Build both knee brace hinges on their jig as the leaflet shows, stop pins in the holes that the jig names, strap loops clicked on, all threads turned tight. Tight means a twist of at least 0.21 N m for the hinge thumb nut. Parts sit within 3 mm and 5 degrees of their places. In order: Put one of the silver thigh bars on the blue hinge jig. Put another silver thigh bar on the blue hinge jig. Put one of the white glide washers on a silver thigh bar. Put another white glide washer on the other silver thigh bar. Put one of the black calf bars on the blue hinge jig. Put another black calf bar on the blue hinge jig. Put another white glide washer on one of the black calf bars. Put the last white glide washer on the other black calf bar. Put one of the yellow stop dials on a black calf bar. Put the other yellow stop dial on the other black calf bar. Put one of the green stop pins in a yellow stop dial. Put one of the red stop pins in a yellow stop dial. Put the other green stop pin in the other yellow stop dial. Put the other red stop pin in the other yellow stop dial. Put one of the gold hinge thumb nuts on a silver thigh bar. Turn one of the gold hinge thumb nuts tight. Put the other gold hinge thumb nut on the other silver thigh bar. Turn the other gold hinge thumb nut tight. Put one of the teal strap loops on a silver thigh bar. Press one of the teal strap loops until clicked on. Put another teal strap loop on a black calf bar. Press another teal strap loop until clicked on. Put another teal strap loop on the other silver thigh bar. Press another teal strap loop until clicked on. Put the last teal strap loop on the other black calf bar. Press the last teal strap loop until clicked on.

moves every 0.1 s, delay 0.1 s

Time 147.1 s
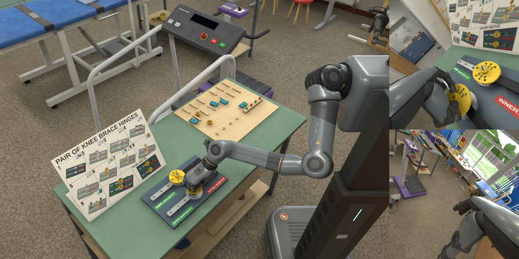C544 R706666575500600500534500594096t517487622i529606623m506607625r482607621e780634518 L499766440499600501588500548007t517472608i525440609m506456566r486457558e604702415

L500505500
L500505500
L501505500
L501506500
L500506500
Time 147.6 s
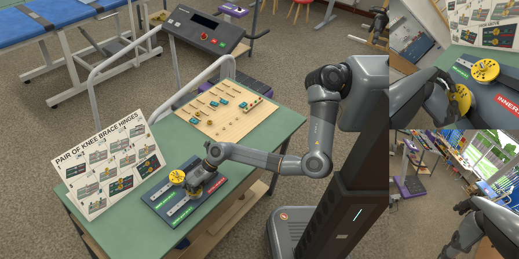C544 R706666575500600500534500594096t517487622i529606623m506607625r482607621e780634518 L499769440499600501588500548007t517472608i525440609m506456566r486457558e604703416

L500505500
L500505500
hold
L500501500
hold
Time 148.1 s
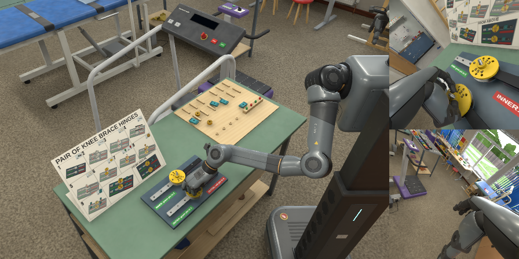C544 R706666575500600500534500594096t517487622i529606623m506607625r482607621e780634518 L499772440499600501588500548007t517472608i525440609m506456566r486457558e604705417

hold
L500499500i500504498r500501501
Lt500499500i500502500r500500501
L500498500t500501500i500499500r500499500
Lr500499499
L500498499t500502499i500498499
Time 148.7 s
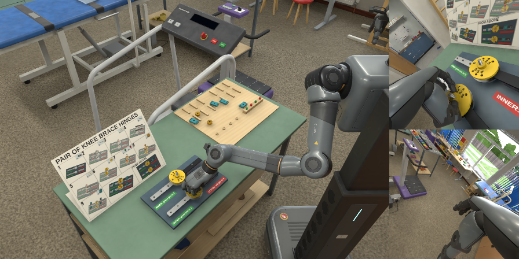C544 R706666575500600500534500594096t517487622i529606623m506607625r482607621e780634518 L499772440499600501588500548008t517472608i525439610m506456566r487457558e604704417

L500497500t500503500i500498500
L500489500t500505500i500494500m500500501r500501501
L500479500t500508501i501490500m500501505r500502504
L500471500t501504500m500500506r500501505e500488490
L500470500m500500506r500501506
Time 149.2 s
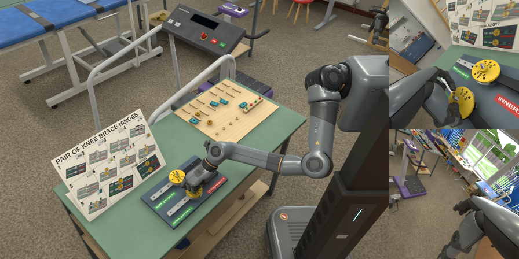C544 R706666575500600500534500594096t517487622i529606623m506607625r482607621e780634518 L499766440499600501588500548018t517478608i526432609m506456567r487458559e604703415

L500481500m500500504r500501505
L500493500m500500503
hold
Lr500500501
hold
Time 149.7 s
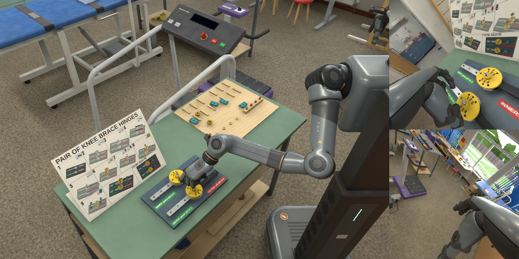C544 R706667575500600500534500594096t517487622i529606623m506607625r482607621e780634518 L499758440499600501588500548021t517480608i526428609m506456574r487460566e604699413

Lt500502503i500497505
Lt499510511i501487513
Lt499523515i502475514
Lt500527510i502473507
Lt501522503
hold
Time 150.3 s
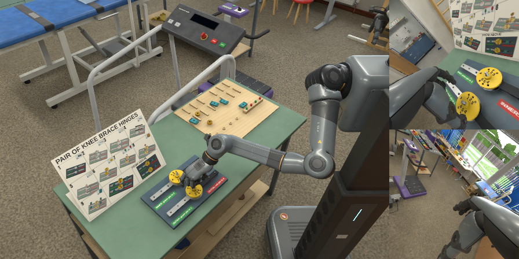C544 R706666575500600500534500594096t517487622i529606623m506607625r482607621e780634518 L499758440499600501588500548056t516501623i528402624m506456575r487460566e604699413

Lt500505499i500498500
hold
hold
L506501511500501500500t500497501i499507502
L512502524500502500500t500492502i499512502
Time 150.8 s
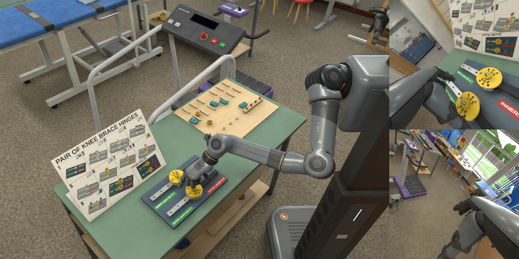C544 R706666575500600500534500594096t517487622i529606623m506607625r482607621e780634518 L499758440499600501588500548071t517513622i529394624m506456575r487460566e604699413

L518503535500503500500t500489502i499511501
L523503543500504500500t500490501i499510500e506509507
L526503550500505500500t500489500i499509499e505510508
L528504553500506500500t500490500i499510500e504513511
L529504555500506500500t500490500i499510500e502514513
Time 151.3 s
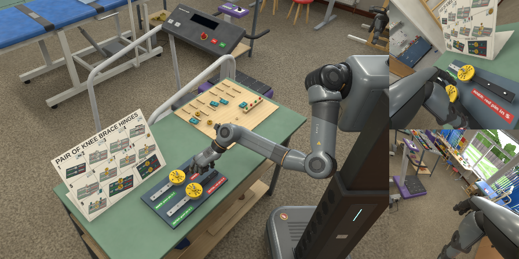C544 R706666575500600500534500594096t517487622i529606623m506607625r482607621e780633518 L510759460499600501591500542049t517499624i527412625m506456575r487460566e607704416

L529504555500507500500t500490500i499512500e499514514
L528504555500507499500t500491500i499511500e488507509
L528504555501507499500t500492500i500506500e472498502
L528504554501508500500t500493500i500505500e473502507
L528505553500508500500t500496500i500502500e485514520
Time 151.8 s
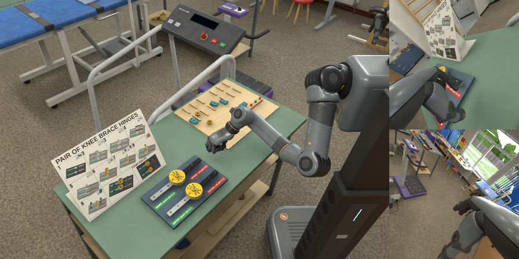C544 R706667575500600500534500594096t517487622i529606623m506607625r482607621e780633518 L527761491499600502595501530026t517484624i526428625m506456575r487460566e602709421

L529505555500508499500t500499499i500506499e494522530
L529504556500508499500t500499500i500501500
L529504556500508500500t500498500i500502500
L529504554500508500500t500493499i500505499m500500499r500500499
L528504554500508500500t499499500i500499500m500500501r500500501e491516537
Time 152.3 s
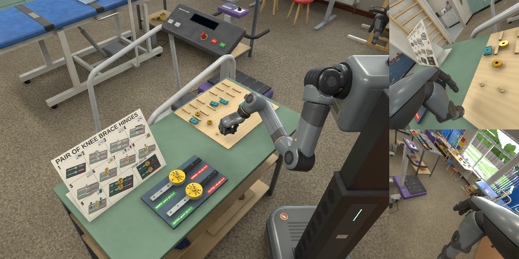C544 R706667575500600500534500594096t517487622i529606623m506607625r482607621e780634518 L543764521499600501599501515020t517480624i525432625m506456575r487460566e597719437

L528504554500508500500t499499500e491514540
L529504555500508499500m500500501r500500501e495513542
L529503555501507499500e499511544
L529503555501506500500e501508546
L528504554500506500500e503506547
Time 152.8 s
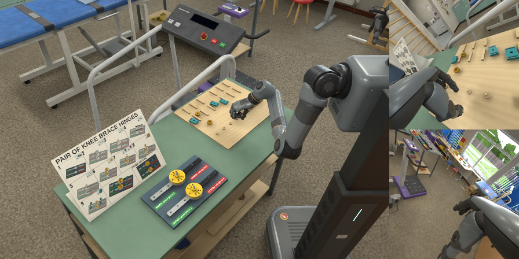C544 R706666575500600500534500594096t517487622i529606623m506607625r482607621e780634518 L559766551499600501600501501018t517478624i526431625m506456575r487460567e594727460

L526503548500505500500e504503543
L523503542501504500500
L517504531501503500500
L510504520
L505502509500501499500
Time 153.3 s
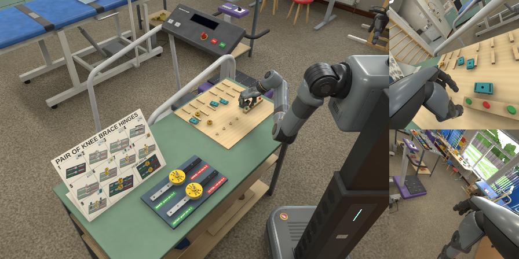C544 R706667575500600500534500594096t517487622i529606623m506607625r482607621e780634518 L573768575499600501600502492018t516478624i526431625m506456575r487460567e597728482

hold
hold
hold
L499507500t501496500i500503500
L500514501t500494500i499505500
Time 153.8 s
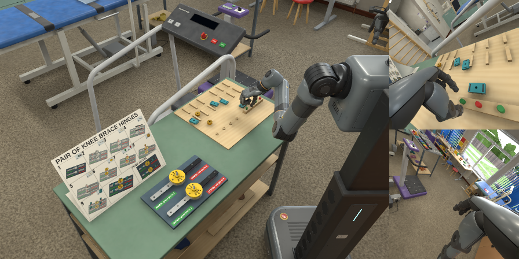C544 R706666575500600500534500594096t517487622i529606623m506607625r482607621e780634518 L574768578499600501600501492018t516478624i526431625m506456575r487460567e597728484

L500513500500499501500t500494500i499506500
L500508500t500495500i500506500
Lt500496500i499506500
L500501500t500496500i499506500
Lt500496500i500506500
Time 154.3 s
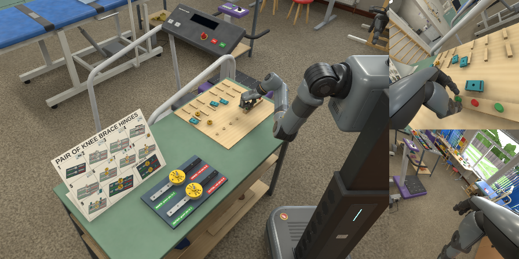C544 R706667575500600500534500594096t517487622i529606623m506607625r482607621e780634518 L574773578498600501600502493006t517470624i525439625m506456575r487460567e598728484

Lt500495500i499506500
Lt500499500
Lt501496499i500505498m500500499r500500499
Lt501491497i499509496m500500497r500500497
Lt501488496i499510495
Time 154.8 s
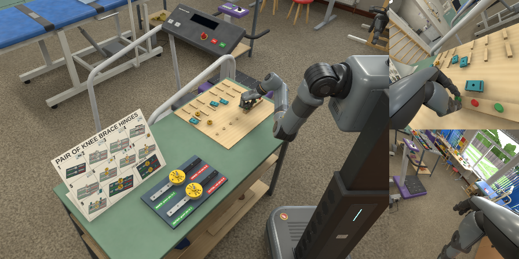C544 R706667575500600500534500594096t517487622i529606623m506607625r482607621e780634518 L574773578499600501600502492001t516468624i524444626m506456575r487460567e598728484

Lm500500497r500500497
Lt503488497i499511496m500500497r500500497
Lm500500497r500500497
Lm500500497r500500497
hold
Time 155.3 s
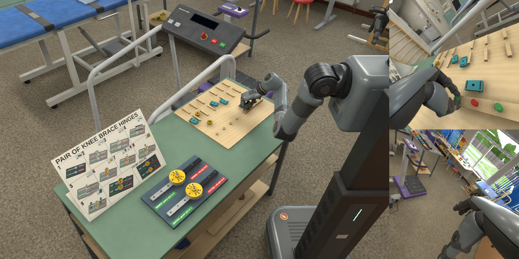C544 R706667575500600500534500594096t517487622i529606623m506607625r482607621e780634518 L574774578499600501600502492000t515466623i524445625m506456570r487460562e598728484

Lt503489497m500500497r500500497
L500498499
L500488499m500500497r500499498
L499476499
L497464497t504489497m500500497r500499499
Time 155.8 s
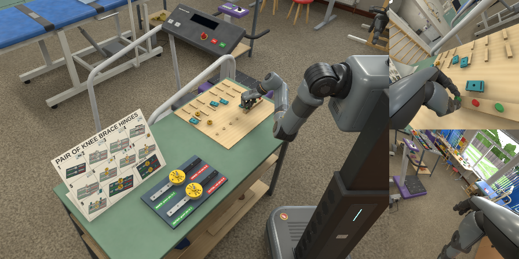C544 R706667575500600500534500594096t517487622i529606623m506607625r482607621e780634518 L574771578499600501600502492000t515466623i524445625m506456566r487459558e598728484

L493458491t504491497i499510496m500499498r500499499e491498497
L479470475500501500500t503492498i499509497r500499499
L465487458t503491497i499510496r500499499
L459497450t503489497i499511496
L458500449i499512495
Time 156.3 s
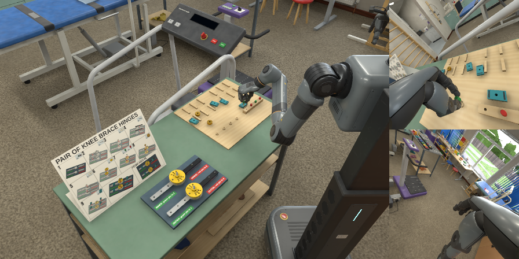C544 R706667575500600500534500594096t517487622i529606623m506607625r482607621e780633518 L565756567499600501600502491000t516466623i524444625m506455563r486457557e593728475

L459502450499501501500e489489450
L459503450e491486451
L459503450500501501500e495484453
L460503450500501501500e498482456
L460503450e500481459
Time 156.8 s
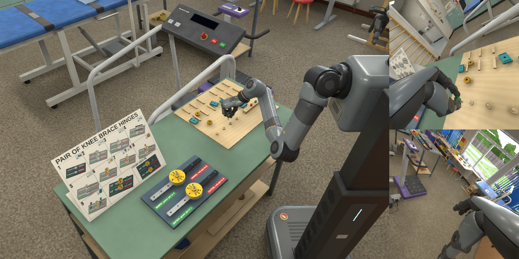C544 R706667575500600500534500594096t517487622i529606623m506607625r482607621e780634518 L542757539498600501599502490000t516466623i524445625m506455563r486457556e588721448

L459503450499501501500e501480463
L459502450e502479466
L459502450500501501500e503478469
L459503450e502479473
L459503449500501501500e501480477
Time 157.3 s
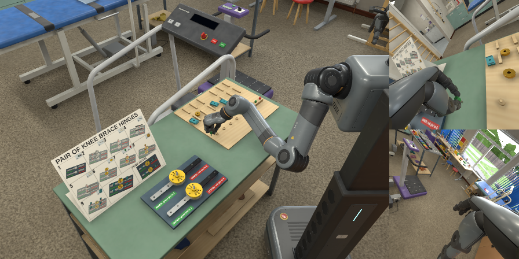C544 R706666575500600500534500594096t517487622i529606623m506607625r482607621e780633518 L519758512497600500599503487000t516466623i524445625m506455563r486457556e588710428

L459502449e499480480
L460502450500500501500e497481484
L460503450500500501500e495482487
L460502451499501501500e496489493
L463502454e497496498
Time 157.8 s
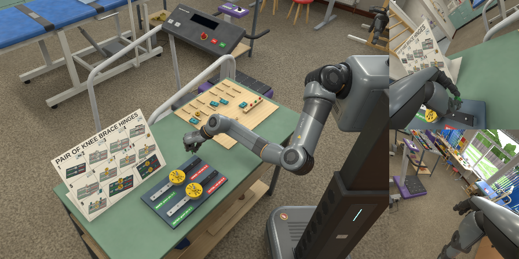C544 R706666575500600500534500594096t517487622i529606623m506607625r482607621e780634518 L496760485496600501599504486000t516466623i524445625m506455563r486457556e586699418

L468502460500500501500
L476503471500500501500
L485503481
L493502490
Lt504492498i499508497
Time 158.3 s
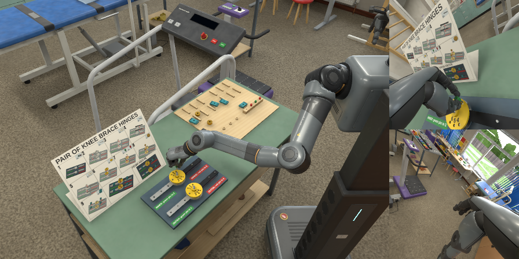C544 R706666575500600500534500594096t517487622i529606623m506607625r482607621e780634518 L480762466495600500599505485000t516466623i524445625m506455563r486457556e583696417

Lt504494499i500505498m500500501r500500501
Lm500501502r500501502
Lm500501503r500501503
Lt501494498
hold
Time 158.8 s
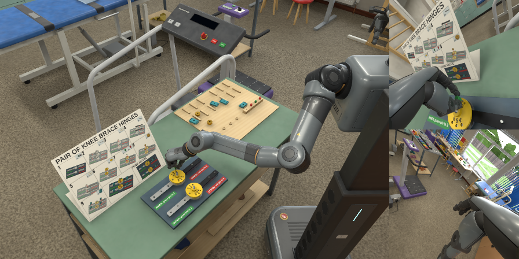C544 R706666575500600500534500594096t517487622i529606623m506607625r482607621e780634518 L479762465495600500599505485001t518467624i524444625m506456565r487458558e583696417

L501501501t501493498i499507498m500500501
L502503501
L501505501
L500505500i499508497m500500499
L500505500t501492498r500500499
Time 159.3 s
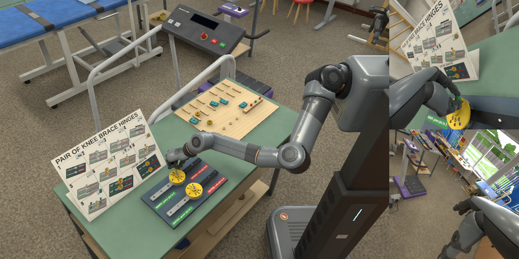C544 R706667575500600500534500594096t517487622i529606623m506607625r482607621e780634518 L480763465495600500599505485000t518467624i524444625m506456567r487458559e583696417

L500506500
L500506500
L500506500i499508497
L501506500m500499499
L501504500t502491498r500499499
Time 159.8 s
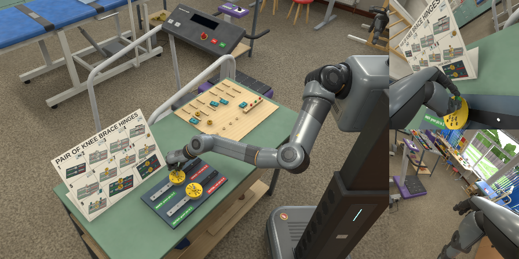C544 R706666575500600500534500594096t517487622i529606623m506607625r482607621e780634518 L480766465495600500599505485000t517467624i524444625m506456566r487458559e583698419

L500502500i499509497m500500499
Lm500500499
Lm500500499r500500499
Lt502491497
Lt501495499i499505498
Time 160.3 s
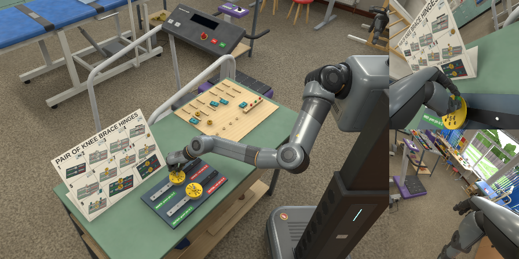C544 R706666575500600500534500594096t517487622i529606623m506607625r482607621e780634518 L480768465495600500599505485000t517466624i524444625m506455564r486457557e583699419

L500499500t500499500i500501500r500500501
L500498500t500501500i500499500
Lt500501500i500498500
L500499500t500502500i500498500
L500499500t500503500i500498500
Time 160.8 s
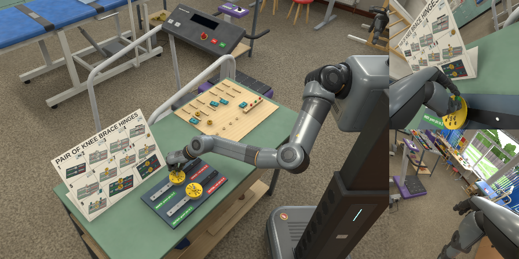C544 R706666575500600500534500594096t517487622i529606623m506607625r482607621e780634518 L480767465495600500599505485003t516468624i524442626m506455564r486457558e583698419

L500498500t501507500i501492500m500501504r500501503
L500498500t500510499i501489499m500501507r500501505
L500493500t500506499m500501507r500502506
L501483500m500500506r500501505
L507479508m500500504e508502498
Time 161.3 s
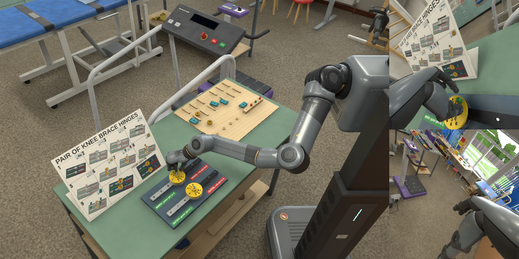C544 R706666575500600500534500594096t517487622i529606623m506607625r482607621e780634518 L480766465495600500599505485015t517476624i525433625m506456569r487458562e583698418

L520482524r500500502e514512503
L532490539
L538498547m500500501
L540503550500499499500
L541504550
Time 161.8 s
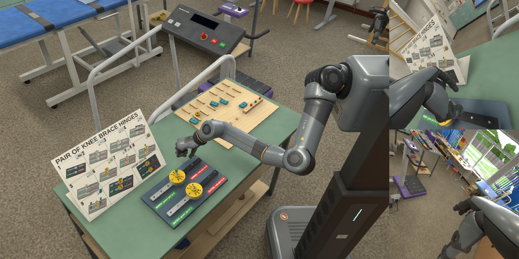C544 R706667575500600500534500594096t517487622i529606623m506607625r482607621e780633519 L492758480494600500599506485017t517477623i526430625m506456574r487459566e590703420

L541505550e509519516
L541505550501499499500e507518518
L541505550
L541505550
L541505550500500499500e499516525
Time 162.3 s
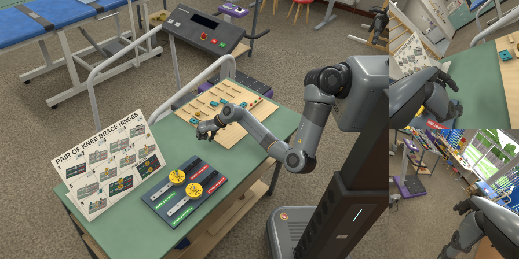C544 R706666575500600500534500594096t517487622i529606623m506607625r482607621e780633518 L516760507495600501599505488018t517477623i526430625m506456575r487459566e596714430

L541505550500499499500e495514526
L541505550500499499500e499516531
L541505550e503517536
L541505550500499499500e502515537
L542505550e499512538
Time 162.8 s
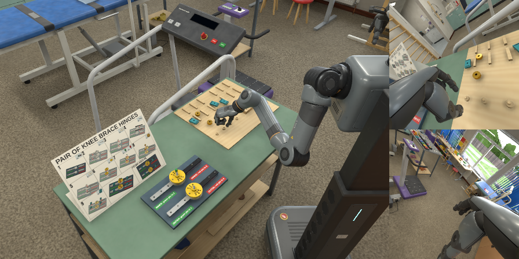C544 R706666575500600500534500594096t517487622i529606623m506607625r482607621e780634518 L539763535496600501599504489018t517477623i526430625m506456575r487459566e596723446

L541505550500500499500e502510541
L541504550501500498500e500508542
L541504549501499498500e496505543
L541505549e502503546
L539505548e505500546
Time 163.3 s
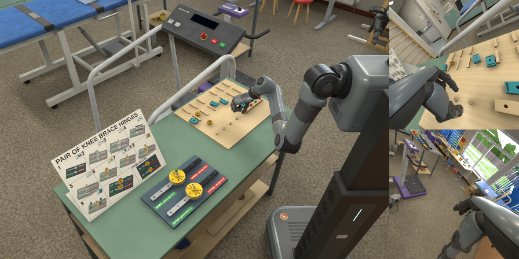C544 R706667575500600500534500594096t517487622i529606623m506607625r482607621e780634518 L562765562498600501600502491018t517477623i526430625m506456575r487459566e596729469

L537504544e502497543
L530503535e503496535
L520504524
L512504514
L505502506
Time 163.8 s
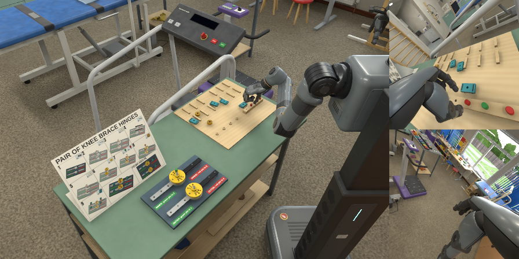C544 R706667575500600500534500594096t517487622i529606623m506607625r482607621e780633518 L580768584498600501600502491018t517477623i526430625m506456575r487459566e599727490

L501500501
L500500499500499500500
hold
hold
L500507500t500496500i499504500
